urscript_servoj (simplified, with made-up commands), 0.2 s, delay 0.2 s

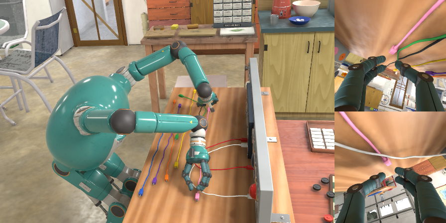R joints 143 69 -118 91 78 -99 65, 591 -417 870, 5 -73 -68, 93 -22 30, 20, tips 0 -19 145, 12 18 147, -12 18 146. L joints 148 46 -118 90 101 -107 88, 539 240 870, -6 74 -67, -90 -33 -29, 20, tips 0 19 145, 12 -18 146, -12 -18 146. Torso joints 299. Base. Camera 800 -1381 1717, -25 84 -47, 97 24 -8
right: servoj([2.4964, 1.2086, -2.0603, 1.5901, 1.3538, -1.7364, 1.1332])
right: rq_move(215)
right: set_thumb([0.000, -0.019, 0.145])
right: set_index([0.012, 0.018, 0.147])
right: set_middle([-0.012, 0.018, 0.146])
left: servoj([2.5811, 0.8048, -2.0670, 1.5728, 1.7557, -1.8728, 1.5436])
left: rq_move(215)
left: set_thumb([0.000, 0.019, 0.145])
left: set_index([0.012, -0.018, 0.146])
left: set_middle([-0.012, -0.018, 0.146])
set_torso([0.299])
set_base([0.000, 0.000, 0.0000])

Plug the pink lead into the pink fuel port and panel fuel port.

right: servoj([2.4867, 1.2198, -2.0656, 1.6129, 1.3334, -1.7125, 1.1316])
right: rq_move(216)
right: set_thumb([0.000, -0.018, 0.145])
left: servoj([2.5535, 0.7251, -2.0786, 1.4987, 1.7584, -1.8412, 1.5277])
left: rq_move(216)
set_base([0.000, 0.000, 0.0003])
